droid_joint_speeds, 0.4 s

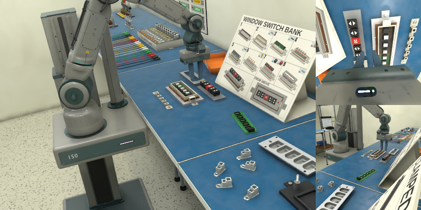R joints -78 22 17 106 -8 53 95, 44 474 66, 0 0 -100, 6 -100 0, 24. Torso joints 401. Base. Camera 1250 28 601, -87 20 -45, 28 95 -12

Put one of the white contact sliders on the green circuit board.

[-0.19, -0.22, 0.09, 0.38, 0.03, -0.17, 0.29, 0.82, 0.000, 0.000, 0.000, 0.000]
